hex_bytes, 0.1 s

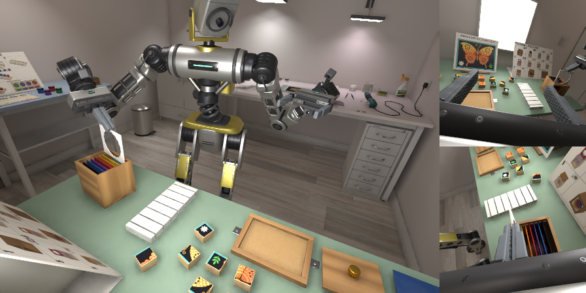R -318 275 615, 59 69 -42, -58 0 -81, 1. L 243 201 641, -71 7 -70, -70 -3 71, 110. Base. Camera 501, 2 47 88, 100 -5 0

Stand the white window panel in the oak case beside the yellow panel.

7E47FE80B7F680F808FEF800800800800800800000800800800
